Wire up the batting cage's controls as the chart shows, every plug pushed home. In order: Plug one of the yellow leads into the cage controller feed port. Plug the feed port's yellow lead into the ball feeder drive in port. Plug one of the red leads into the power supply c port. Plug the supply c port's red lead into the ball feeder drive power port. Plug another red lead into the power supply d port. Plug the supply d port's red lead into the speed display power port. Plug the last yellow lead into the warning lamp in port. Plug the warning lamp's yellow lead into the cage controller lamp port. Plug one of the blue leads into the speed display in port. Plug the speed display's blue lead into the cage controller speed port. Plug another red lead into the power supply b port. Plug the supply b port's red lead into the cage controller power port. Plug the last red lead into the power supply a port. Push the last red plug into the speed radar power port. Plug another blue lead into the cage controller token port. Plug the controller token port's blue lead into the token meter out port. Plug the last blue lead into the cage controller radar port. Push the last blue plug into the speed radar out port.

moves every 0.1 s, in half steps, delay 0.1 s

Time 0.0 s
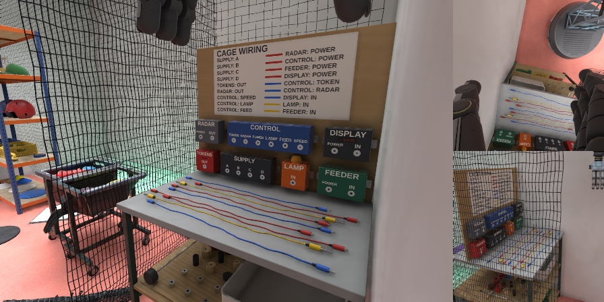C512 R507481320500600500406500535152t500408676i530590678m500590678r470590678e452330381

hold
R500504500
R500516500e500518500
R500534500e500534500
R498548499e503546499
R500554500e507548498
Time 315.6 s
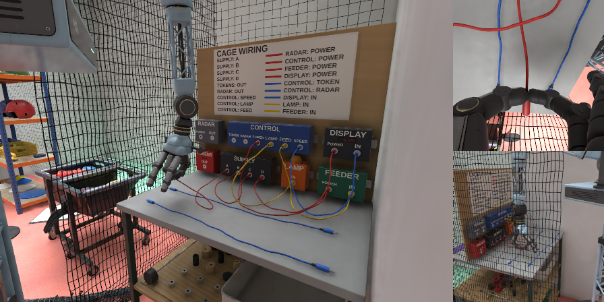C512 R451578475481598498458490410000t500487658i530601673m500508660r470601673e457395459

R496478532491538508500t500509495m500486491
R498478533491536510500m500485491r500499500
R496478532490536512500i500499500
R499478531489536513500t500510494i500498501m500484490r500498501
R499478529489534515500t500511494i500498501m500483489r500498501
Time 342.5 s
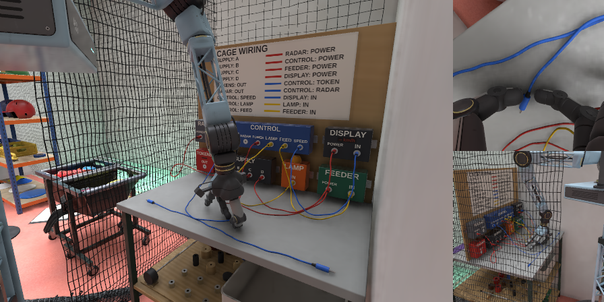C512 R505598431510599512455494589016t500480656i530625657m500519660r470625657e467426463

Rt500504501m500495500
R499504502m500495500
Rt500503501m500495500
Rt500502501m500495500
Rt500502501m500495500
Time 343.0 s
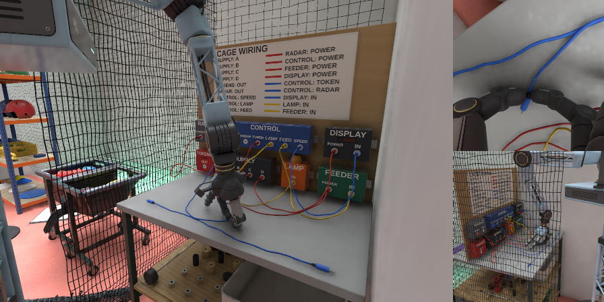C512 R505598431510599512455494589006t500484657i530625657m500513660r470625657e467426463

Rt500501500i500499501m500497498r500499501
Rt500505498i500496503m500490495r500496503
Rt500510495i500492507m500484490r500492507
Rt500511495i500493506m500483489r500493506
R492492498i500492506m500484490r500492506
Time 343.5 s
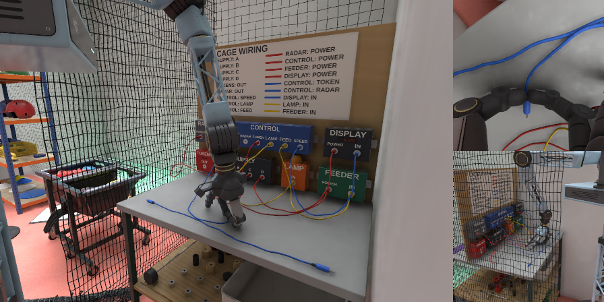C512 R505598431510599512455494589000t500485656i530620661m500508658r470620661e468426463

R481472494i500492506r500492506
R472452489i500492506m500486492r500492506e476462503
R468442488t500506497i500492505m500490495r500492505e472446504
R466440500502498501500t500505498i500493504m500493497e470442501
R465440518503492503500t500503499i500497501m500495498r500498501e467440498
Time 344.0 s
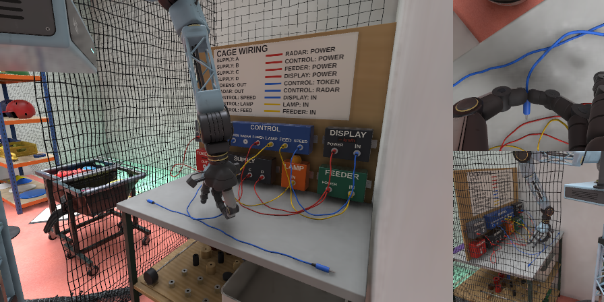C512 R499589429510599512455493589000t500486657i530607671m500508659r470607671e463419464

R460444542505488504500i500499501r500499501e463434497
R456448568505486504500t500503499i500499500m500494497r500499500
R455450584506486502500t500504498i500500499r500501499
R453454590507486504500i500500499m500493496r500501499
R448458591507486504500t500505498i500497502m500492496r500497502
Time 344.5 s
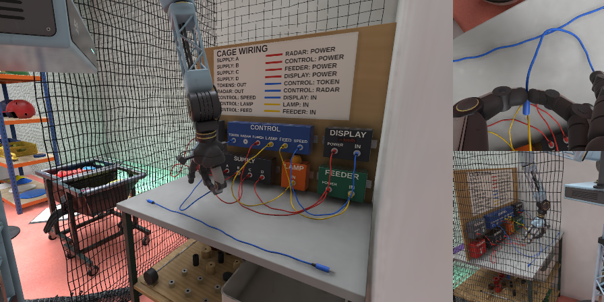C512 R488575444506598518446488583000t500486657i530604671m500508660r470606671e453402463

R446462590507484504500t500506497i500494503m500491495r500494503e464448489
R440470590507484504500t500505497i500493504m500492495
R434476590507484504500i500494503r500495502
R431484585507484504500i500496502r500495502
R426490582508484507500i500497501r500495502
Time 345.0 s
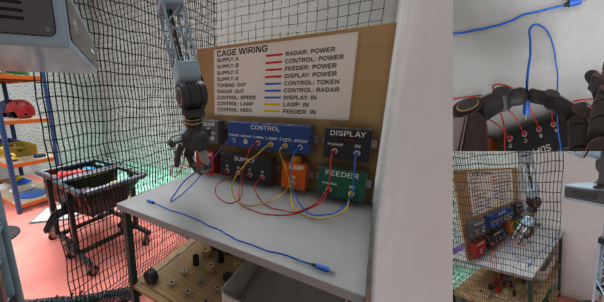C512 R471567469499597525435481573000t500487658i530597675m500508660r470598675e442387460

R422498580506486506500e465496506
R422498580506486506500
R426504583507484504500
R437510587507484504500t500506497m500491494
R464526589506486506500t500505497m500491495
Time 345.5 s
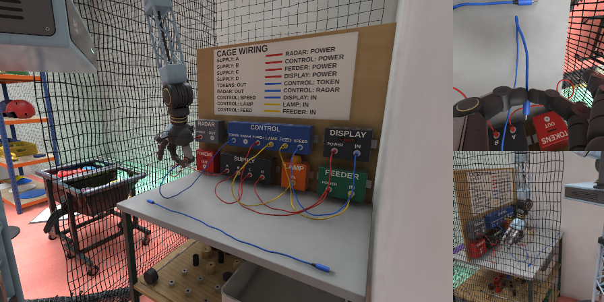C512 R451567491491595529426474563000t500487658i530595676m500508660r470595676e435388461

R499544590506486506500t500506497m500490494
R527558586506484506500t500507496m500488493e581570511
R539564583506484506500t500508495m500486491e590580507
R539564583506484508500t500510494m500484490e587586504
R532564585506486508500t500511494m500483489e565592508
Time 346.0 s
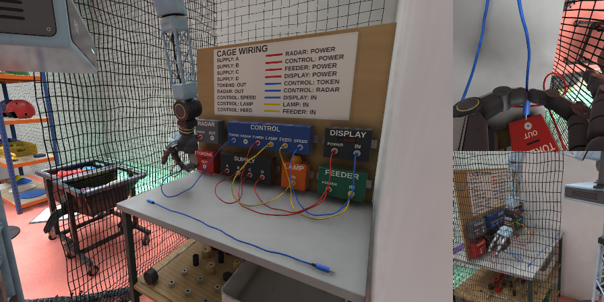C512 R454580511483594531421469552000t500487658i530595676m500508660r470595676e450400463

R529558582506488506500t500511493m500482488e529588513
R525546575t500512493m500481488
R526528565502498501500
R527510553
R524502537
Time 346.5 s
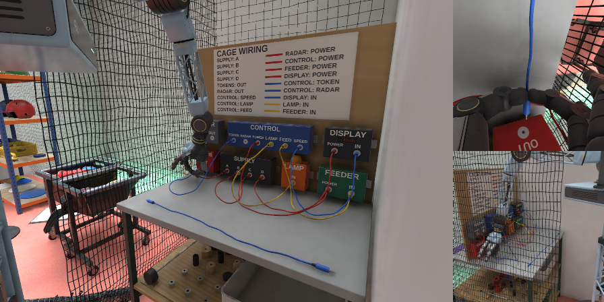C512 R460591531477592532418464545000t500487658i530595676m500508660r470595676e454420467

R514500517t500509495i500499501m500485491r500499501
Rt500506497i500498501m500490494r500498501
Ri500499501r500499501
hold
Ri500512494r500512494
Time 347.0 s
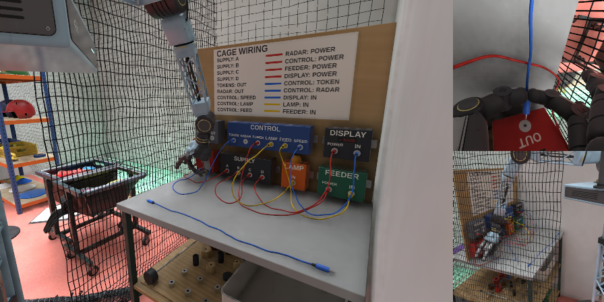C512 R463591535478592532419464546000t500487658i530594677m500508661r470594677e453423468

hold
Ri500511494r500511494
Ri500511493r500511493
Ri500511493r500511493
Ri500511492r500511492
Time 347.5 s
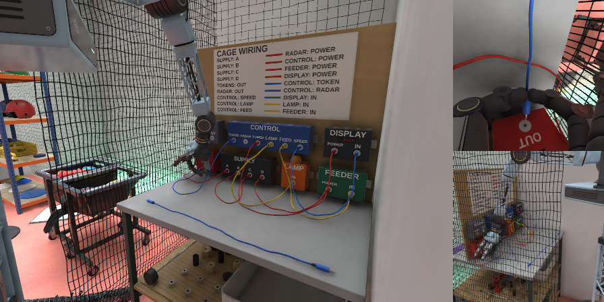C512 R463591535478592533418464546000t500487658i530610668m500508661r470610668e453423468

Ri500510492r500510492
Ri500510492r500510492
hold
hold
R507496511499502502500
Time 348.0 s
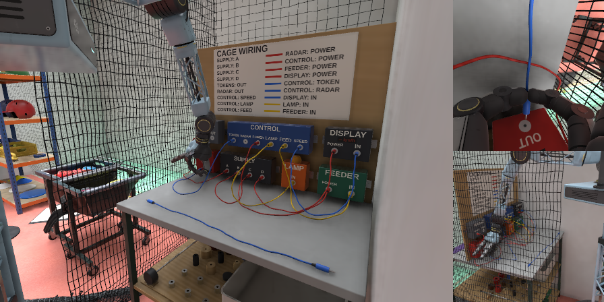C512 R463591535478592532418464546000t500487658i530625657m500508661r470625657e453423468

R512494521497506501500
R512496521
R506500514
R503504509
R504502508
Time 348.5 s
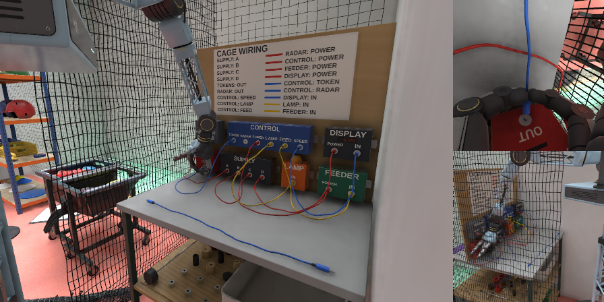C512 R465591538478592532420464548000t500487658i530625656m500508661r470625656e450425469

R505496504
R506488500
R509482499
R511480499
R510482501
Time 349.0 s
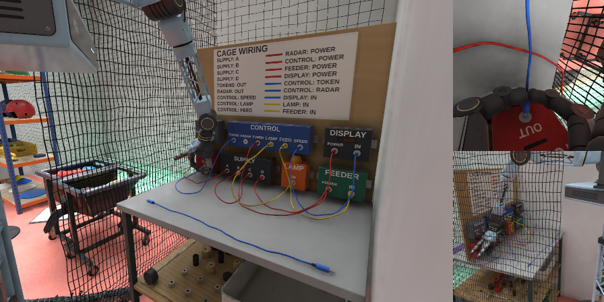C512 R465589538478592532420464548000t500487659i530625656m500508661r470625656e450424469

R510484503i500501499r500502498
R510488507
R511492512r500502498
Rr500502498
R508496509
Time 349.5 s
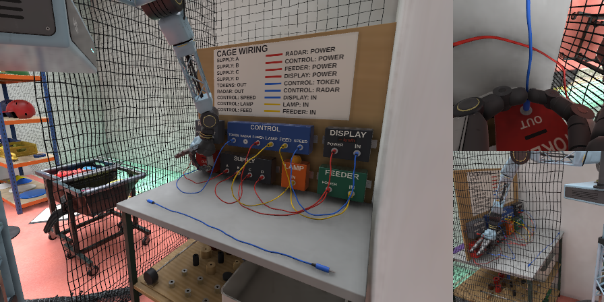C512 R467587539478592531420464548000t500486659i530626656m500508661r470626656e449423469

Rt500506497
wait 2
R509494511
R512494516
R515494519
R514496517
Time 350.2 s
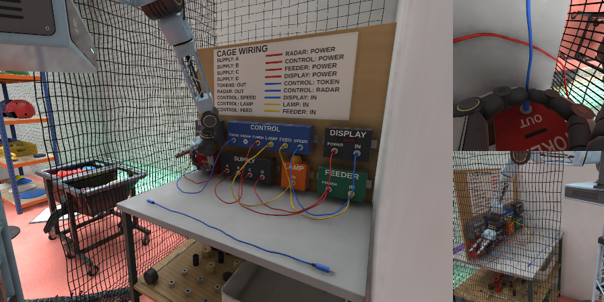C512 R467587540478592532420464548000t500486659i530626656m500508661r470626656e449424469

hold
Rr500502498
R507496511
R503496503
Rt500504498
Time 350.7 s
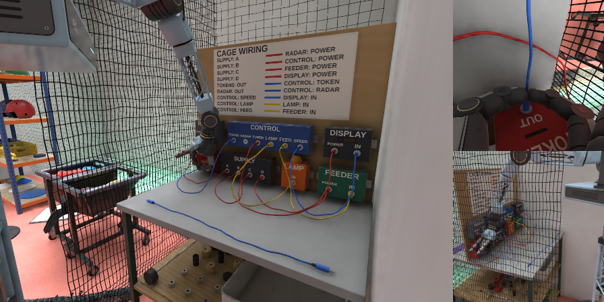C512 R467587540478592532420464548000t500486659i530626656m500508661r470627655e449424469

R504498501
hold
hold
R503498499t500500499i500499501m500504499r500497502
R499498496t500496499m500509499r500497503
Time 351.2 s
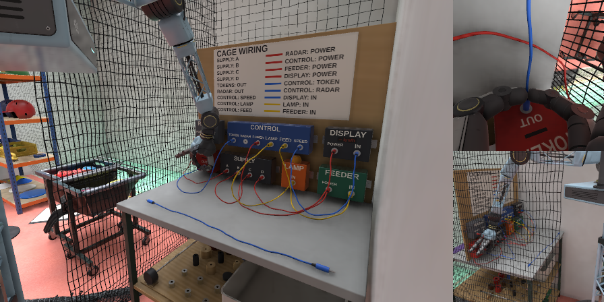C512 R467587540478592532420464548000t500486659i530626656m500508661r470627655e449423469

R494494486t500494498m500511498r500498501
R489488476t500494499i500499501m500507500r500502498
R484476464t500497500m500502500
R480466452500502500500m500499501r500505495e522442482
R472452441500508500500t500500501r500506494e527422473
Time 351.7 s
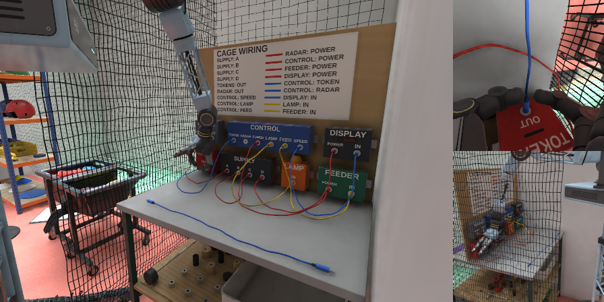C512 R465584534479592532420464548014t500481657i530625657m500518660r470621660e451418468

R470442434501512498500r500506493e525412468
R469434438501518498500r500507492e512410468
R471432445499522496500r500508491e488412473
R471424447497524495500r500508490e450408478
R470410449497528495500r500508490e419400479
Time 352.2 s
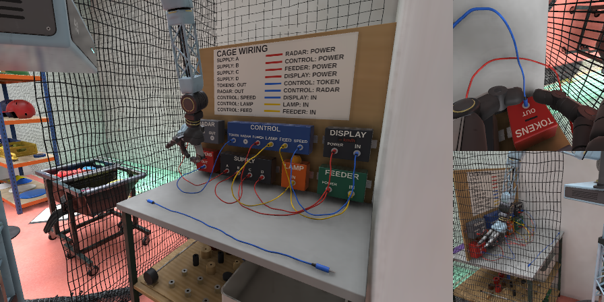C512 R458569519486593535427466560013t500481658i530625657m500517660r470624658e455397460

R481404442497530495500r500504496
R499410430497530495500r500502498
R526434418495530494500r500501499
R550460413495528494500r500501499
R568482410495528494500r500501499e476480490
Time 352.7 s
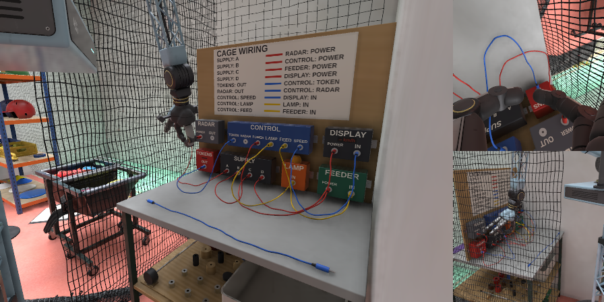C512 R458548501500594535444471577013t500481658i530625657m500517660r470625657e436373453

R578494411495528494500
R578500413495528494500
R578502411495528496500
R578502411495528496500
R578502411495526496500
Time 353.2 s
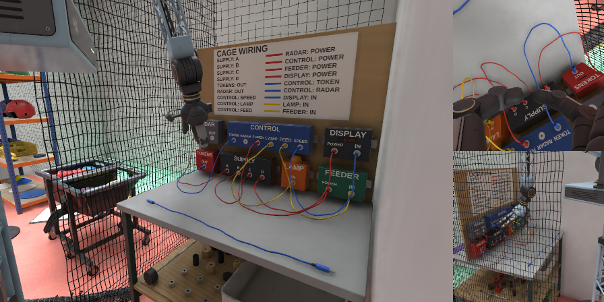C512 R478546478511594531464475590013t500481658i530625657m500517660r470624658e435370451

R578500413495526496500e532506498
R578500413494526498500e540506494
R580500412494526498500
R579502409494526498500
R576502411494524500500
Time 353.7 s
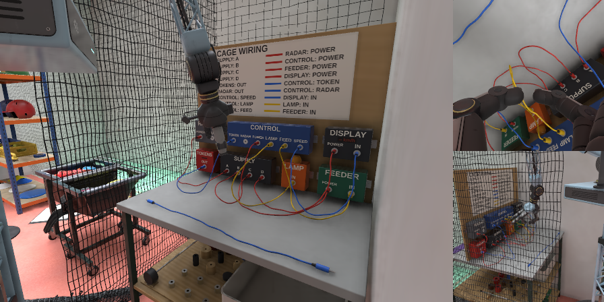C512 R499547456519595523485480597013t500481658i530625657m500517660r470624658e446371450

R576504413494524500500
R576510411496524501500
R572518410495524503500e576520478
R571526409495524503500e578528478
R569532408495524503500
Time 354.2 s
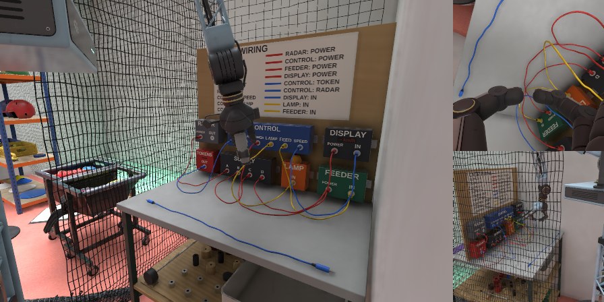C512 R518549433522596514506484598013t500481658i530625657m500517660r470624658e465373443

R564538409495522503500
R562542408495522503500
R560544410497522503500
R560546410496522505500e590544455
R562546408496522505500
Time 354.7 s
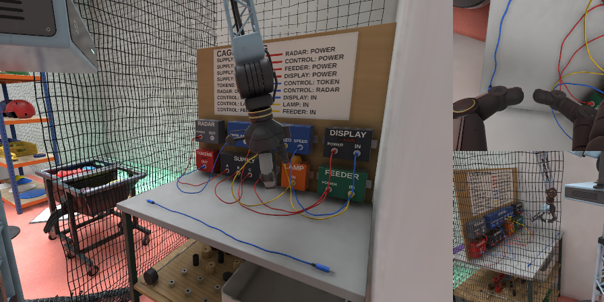C512 R536561407521598506528488595013t500481658i530625657m500517660r470624658e493385433

R560546408496522505500
R560546410498520506500
R560544408499520504500
R556550415499520504500
R548560429499520504500
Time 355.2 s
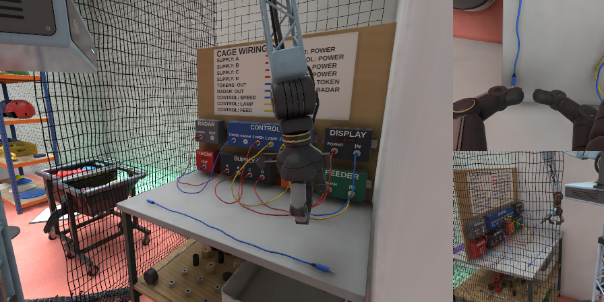C512 R552574384517599500546492588013t500481658i530625657m500517660r470624658e516395412

R531564455499514504500e551558451
R515560480e528564490
R503542497e508546515
R497520501e499524516
Re496508511
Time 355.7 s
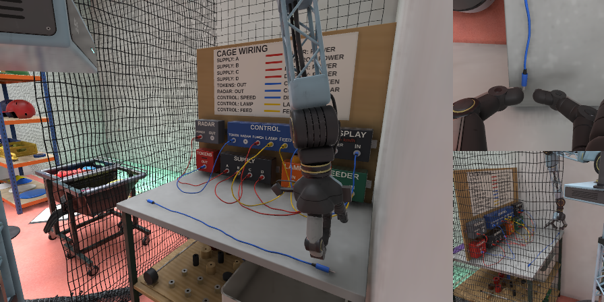C512 R556586378515599498552494585013t500481658i530625657m500517660r470624658e524406406

hold
hold
hold
hold
R501498503
hold
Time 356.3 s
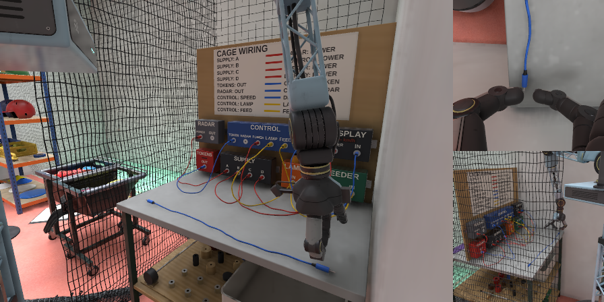C512 R556586378515599498552493585013t500481658i530625657m500517660r470624658e523407407

hold
hold
R491520501500502500500t500499500m500502500
R484540505500506500500
R483548507m500501500
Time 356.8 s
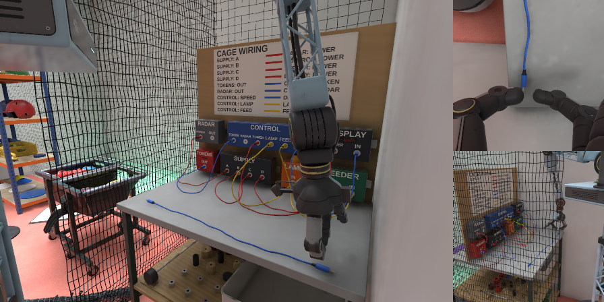C512 R555587378515599498552493585013t500481658i530625657m500517660r470624658e523408408

R490542505500504500500
R495536503e498542518
R497532501
R498520499
hold
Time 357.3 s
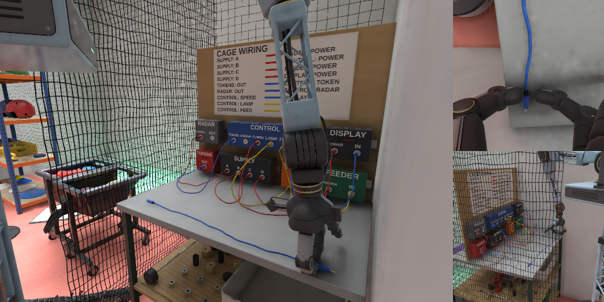C512 R553598380515599498555494583015t500480658i530625657m500518660r470624658e523420413

R502504501t500499501
R502504501
Rt500500502m500498500r500501499
Rt500504501m500495500
Rm500495500
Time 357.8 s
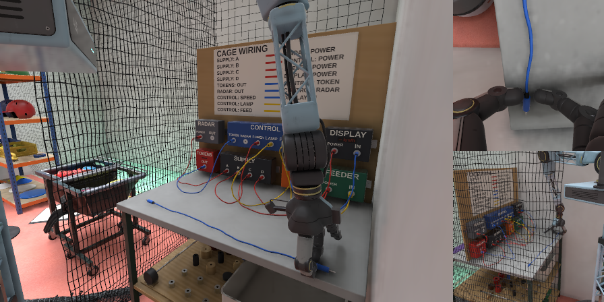C512 R553598379515599498555494583012t500481657i530625657m500516660r470623658e523420413

Rm500495500
Rt500503501m500495500
Rm500495500
Rt500500501m500495500
Rt500502499i500499501m500494497r500500499
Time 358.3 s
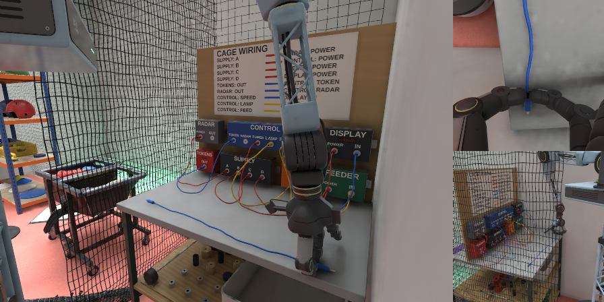C512 R553598379515599498555494583003t500485657i530625657m500511660r470623658e523420413

Rt500506496i500495504m500488492r500497503
Rt500510494i500491507m500483488r500494505
R499500502t500511494i500492506m500483489r500493506
R491480508i500492506m500484491r500492506
R479460512t500509496i500492505m500487493r500493505
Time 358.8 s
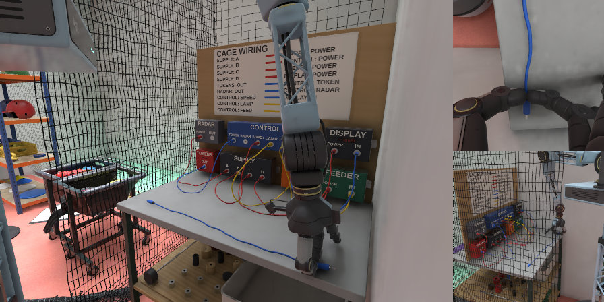C512 R552598380515599498555494583000t500486657i530616664m500508658r470615665e523420413

R473442519t500506498i500492505m500491496r500495503
R469440524500498500500t500504499i500492505m500495498r500499500
R468440536498490499500t500503499i500493504r500505497
R465442550496482499500i500497502r500509494
R461444572495476496500t500504498i500501500m500494497r500510493e418454581
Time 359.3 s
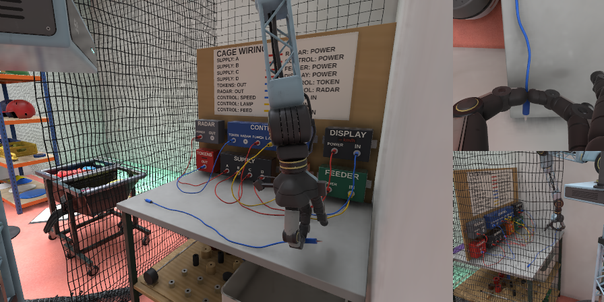C512 R545584386516599498551494586000t500486657i530604672m500508660r470606672e516408420

R460444586493472496500i500503498m500493496
R459444596493468496500t500505498i500503498m500492496r500505496
R461444597494466494500t500505497m500491495
R460446594495464496500t500506497i500500501r500504497
R459446596495462496500t500507497i500495503m500490494r500502499
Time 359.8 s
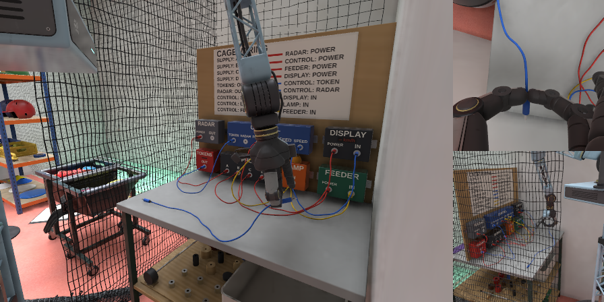C512 R535569409521598498525496597000t500486658i530607670m500508660r470610669e492395439

R459448596495462496500t500507496m500489493r500501499e415448532
R459450598496462499500i500497501m500488493e422450522
R461454599496462499500t500508495i500497501m500487492r500499500e439448506
R461458597496460501500i500499501r500497502e456448493
R462462595496460501500t500509495m500486491r500495503e475448480
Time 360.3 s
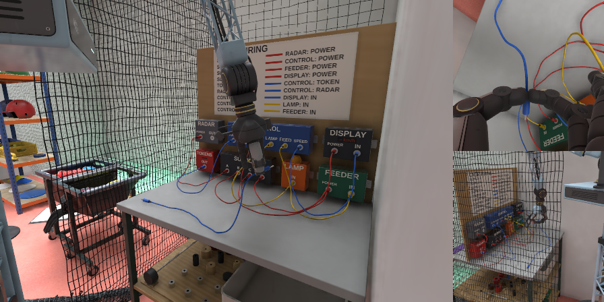C512 R524556434523597502491500600000t500487658i530601673m500508660r470610668e472382446

R462464593496460501500m500485491r500495503e498450466
R462468589495460503500t500510494i500498500m500484490e529452448
R464470587495460503500i500499500r500496502e555458433
R469470587497460503500t500511494i500498501m500483489r500496502e571470428
R469470587497460503500t500511493i500498501m500482488r500495502e577482430
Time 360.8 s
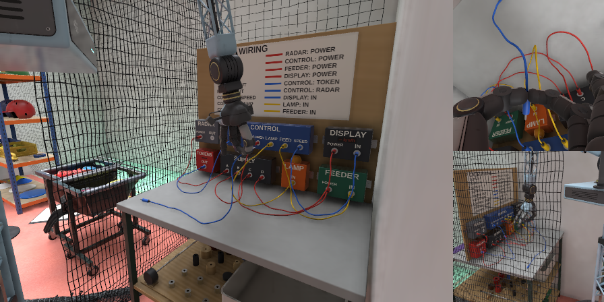C512 R514548457520598504456505590000t500487658i530600674m500508660r470604672e473370436

R469474585494460505500t500512493i500496502m500481488r500495503e571496441
R471480585492462504500r500494503
R479490586492462504500
R491500587494460505500
R505514583493460502500i500498501r500498501
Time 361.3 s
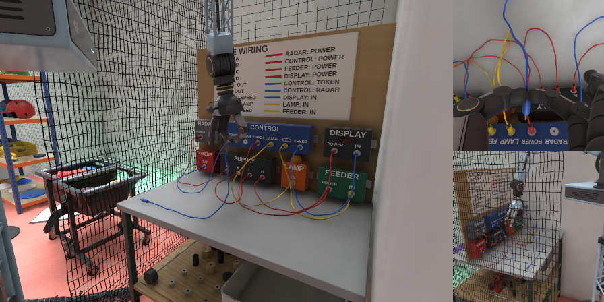C512 R507543480516599504427509568000t500487658i530597675m500508660r470596676e488370424

R515524580493464502500
R518530575496474501500
R523534568500486500500
R523536553
R519534540502498501500
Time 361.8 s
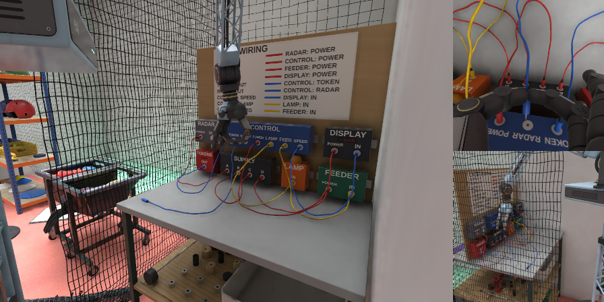C512 R512551500513599503413510549000t500487658i530595676m500508661r470595677e500389428

R512522523
Rt500509495i500499500m500485491r500499500
Rt500506497i500498501m500490495
R499498497501500498500i500499500
Rm500490494
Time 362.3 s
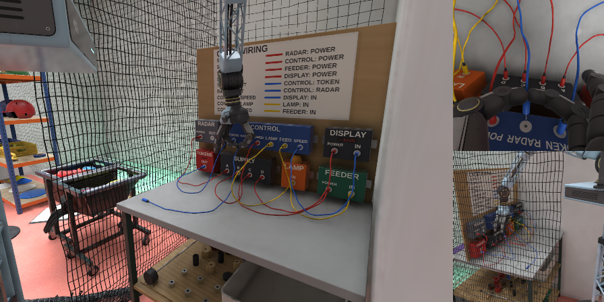C512 R513553503513599504413510549000t500487659i530594677m500508661r470594677e501393430

hold
hold
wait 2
R501498498
hold
hold
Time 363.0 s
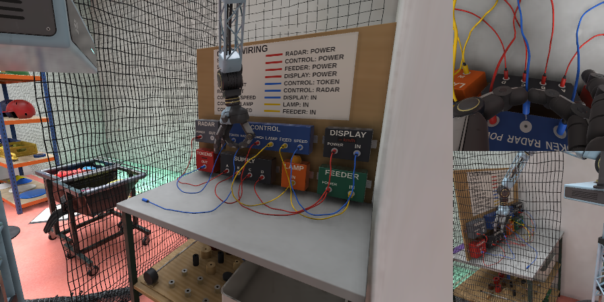C512 R513553503514599504413510549000t500487659i530593676m500508661r470594677e500392430

hold
Ri500507497r500508496
Ri500512494r500512494
Ri500512494r500512494
Ri500511493r500511493
Ri500511493r500511493
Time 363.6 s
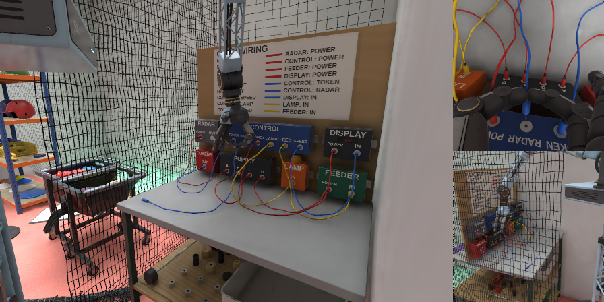C512 R513553503514599504413510549000t500487659i530604672m500508661r470604671e500392430

Ri500511493r500511493
Ri500511492r500511492
Ri500510492r500510492
hold
hold
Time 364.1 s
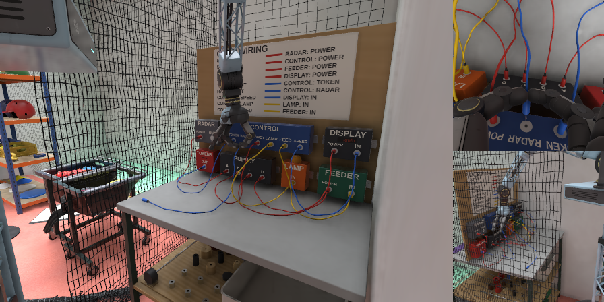C512 R513553503514599504413510549000t500487659i530620660m500508661r470621660e500392430

R503496511
R508494521500502500500
R508496521
R508502515
R504504508
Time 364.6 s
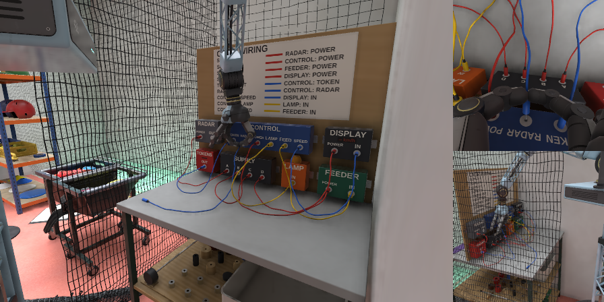C512 R514553506514599504414510549000t500487659i530624658m500508661r470624657e500394430

R505504506
R503498505
R501490503
R499484504
R501484504
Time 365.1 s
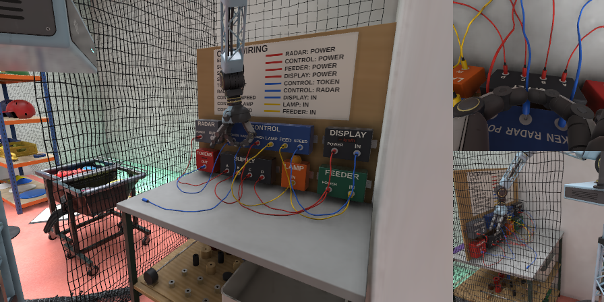C512 R515553507514599503414510549000t500487659i530624657m500508661r470624657e501395431

R500486506
R502486507i500503498r500502498
R505490510
R508494513
hold
